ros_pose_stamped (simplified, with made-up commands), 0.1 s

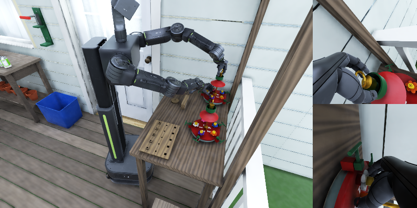R 653 154 49, 70 -12 -70, 23 97 6, 45, tips 8 12 104, 14 71 105, 3 69 105, -10 70 102, -23 71 92. L 693 140 227, 0 -1 -100, -73 -68 0, 36, tips 13 -15 105, 20 -64 106, 6 -63 105, -8 -34 53, -19 -33 49. Base. Camera 318 -921 774, -6 78 -62, 100 7 0
right_pose: {position: {x: 0.6526, y: 0.1535, z: 0.0486}, orientation: {x: 0.115, y: 0.915, z: -0.018, w: 0.386}}
right_gripper: {position: 0.0454}
right_thumb: {thumb_x: 0.0082, thumb_y: 0.0122, thumb_z: 0.1042}
right_index: {index_x: 0.0136, index_y: 0.0711, index_z: 0.1049}
right_middle: {middle_x: 0.0031, middle_y: 0.0695, middle_z: 0.1052}
right_ring: {ring_x: -0.0104, ring_y: 0.0697, ring_z: 0.1022}
right_little: {little_x: -0.0229, little_y: 0.0711, little_z: 0.0916}
left_pose: {position: {x: 0.6926, y: 0.1402, z: 0.2275}, orientation: {x: 0.917, y: -0.400, z: 0.003, w: 0.003}}
left_gripper: {position: 0.0359}
left_thumb: {thumb_x: 0.0130, thumb_y: -0.0151, thumb_z: 0.1045}
left_index: {index_x: 0.0198, index_y: -0.0641, index_z: 0.1055}
left_middle: {middle_x: 0.0057, middle_y: -0.0631, middle_z: 0.1051}
left_ring: {ring_x: -0.0084, ring_y: -0.0341, ring_z: 0.0532}
left_little: {little_x: -0.0186, little_y: -0.0331, little_z: 0.0489}
base: {forward: 0.0000, left: 0.0000, turn_left: 0.000}

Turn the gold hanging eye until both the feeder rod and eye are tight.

right_pose: {position: {x: 0.6528, y: 0.1515, z: 0.0416}, orientation: {x: 0.114, y: 0.917, z: -0.025, w: 0.382}}
right_gripper: {position: 0.0455}
right_thumb: {thumb_x: 0.0126, thumb_y: 0.0110, thumb_z: 0.1039}
right_index: {index_x: 0.0175, index_y: 0.0690, index_z: 0.1054}
right_middle: {middle_x: 0.0033, middle_y: 0.0692, middle_z: 0.1052}
right_ring: {ring_x: -0.0105, ring_y: 0.0700, ring_z: 0.1022}
right_little: {little_x: -0.0227, little_y: 0.0717, little_z: 0.0914}
left_pose: {position: {x: 0.6925, y: 0.1400, z: 0.2259}, orientation: {x: 0.926, y: -0.376, z: -0.001, w: 0.001}}
left_gripper: {position: 0.0357}
left_thumb: {thumb_x: 0.0134, thumb_y: -0.0153, thumb_z: 0.1045}
left_index: {index_x: 0.0191, index_y: -0.0646, index_z: 0.1055}
left_ring: {ring_x: -0.0084, ring_y: -0.0341, ring_z: 0.0552}
left_little: {little_x: -0.0184, little_y: -0.0331, little_z: 0.0492}
